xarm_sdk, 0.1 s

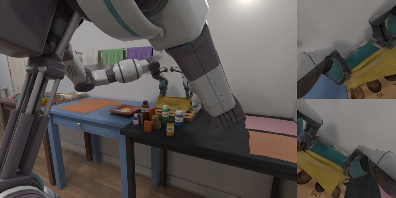R 845 -6 909, 2 0 -100, 99 11 2, 0, tips 21 51 154, 30 69 154, 5 62 154. L 827 178 904, 1 0 -100, -100 -6 -1, 0, tips 21 -41 153, 30 -58 154, 6 -58 153. Base. Camera -199 -388 1120, 81 55 -21, 56 -83 -1
right.set_servo_cartesian([844.7, -6.5, 908.9, 178.9, 0.4, 96.2])
right.set_gripper_position(0)
right.move_thumb(21.5, 51.4, 153.5)
right.move_index(29.6, 69.0, 154.2)
right.move_middle(5.2, 62.4, 154.3)
left.set_servo_cartesian([827.2, 177.9, 904.4, -179.2, -0.3, -86.7])
left.set_gripper_position(0)
left.move_thumb(21.2, -41.4, 152.7)
left.move_index(30.0, -58.4, 153.5)
left.move_middle(5.6, -57.6, 153.4)
base.move(0.0, 0.0, 0.0)

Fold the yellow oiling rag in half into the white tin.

right.set_servo_cartesian([859.0, -4.1, 897.9, 177.3, 0.3, 96.2])
right.move_thumb(23.6, 70.2, 146.7)
right.move_index(29.2, 58.5, 150.2)
right.move_middle(6.0, 56.1, 151.2)
left.set_servo_cartesian([840.9, 179.1, 893.4, -178.5, -0.5, -86.2])
left.set_gripper_position(2)
left.move_thumb(23.3, -56.8, 147.8)
left.move_index(29.0, -48.8, 149.7)
left.move_middle(6.4, -54.3, 151.9)
base.move(-0.1, 0.2, 0.0)
